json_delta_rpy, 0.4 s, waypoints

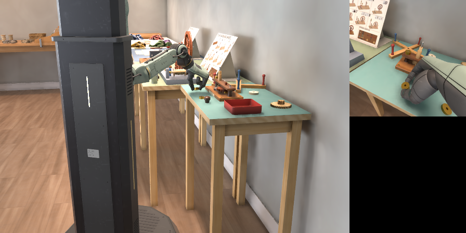R 529 -239 828, 35 18 -92, 45 -90 0, 10, tips 20 35 148, 21 75 150, 9 54 76, -14 51 67. Base. Camera -1243 -601 1216, 92 25 -29, 26 -97 -1

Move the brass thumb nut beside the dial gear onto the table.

{"arm": {"position": {"x": -2.0, "y": -1.6, "z": -10.3}, "rotation": {"roll": 7.5, "pitch": -15.4, "yaw": -1.4}, "grip": 0.00, "thumb": {"thumb_x": 0.8, "thumb_y": 14.8, "thumb_z": -3.9}, "index": {"index_x": 2.0, "index_y": -14.8, "index_z": -3.9}, "middle": {"middle_x": 0.0, "middle_y": 0.0, "middle_z": -0.1}, "ring": {"ring_x": 0.0, "ring_y": 0.0, "ring_z": -0.1}}, "base": {"forward": 0.2, "left": 0.0, "turn_left": 0.0}}
